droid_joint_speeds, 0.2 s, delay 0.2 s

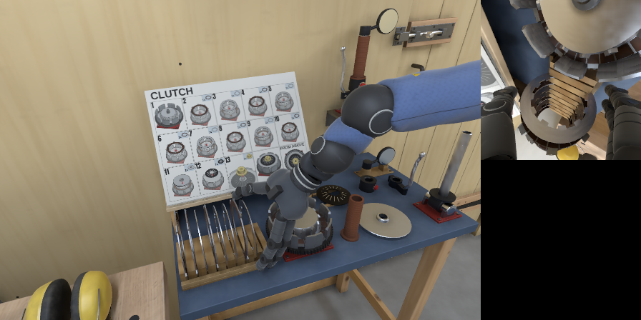R joints 98 33 -103 104 -45 -9 -25, 870 38 84, 39 46 -80, -91 4 -42, 152, tips 0 -92 176, 15 91 178, -15 91 178. Torso joints 603. Base. Camera 438 233 535, 80 -33 -50, -41 -91 -6

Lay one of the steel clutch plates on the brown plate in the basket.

[0.00, 0.00, 0.00, 0.00, 0.00, 0.00, 0.00, 0.07, 0.000, 0.045, 0.017, 0.000, 0.000, 0.000, 0.000, -0.031, 0.009, 0.000, 0.000, 0.000, 0.00]
